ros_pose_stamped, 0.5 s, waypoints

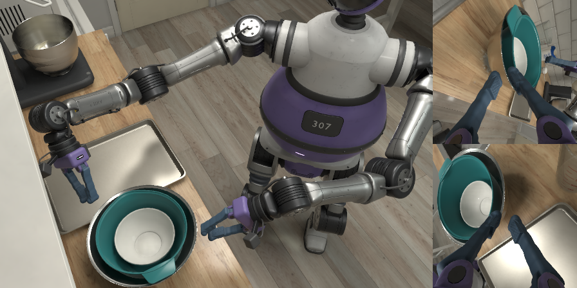R 614 -521 157, 41 46 -79, -9 -84 -54, 15. L 612 -212 146, 35 -76 -55, 10 -55 83, 13. Camera 974 -87 970, -59 -18 -79, -29 96 0
right_pose: {position: {x: 0.6139, y: -0.5207, z: 0.1567}, orientation: {x: -0.940, y: 0.103, z: -0.192, w: 0.264}}
right_gripper: {position: 0.0147}
left_pose: {position: {x: 0.6119, y: -0.2115, z: 0.1464}, orientation: {x: 0.871, y: 0.126, z: 0.134, w: 0.455}}
left_gripper: {position: 0.0130}

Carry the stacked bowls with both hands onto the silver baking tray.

right_pose: {position: {x: 0.6206, y: -0.5167, z: 0.1595}, orientation: {x: -0.938, y: 0.094, z: -0.196, w: 0.269}}
left_pose: {position: {x: 0.6113, y: -0.2122, z: 0.1465}, orientation: {x: 0.871, y: 0.126, z: 0.134, w: 0.455}}
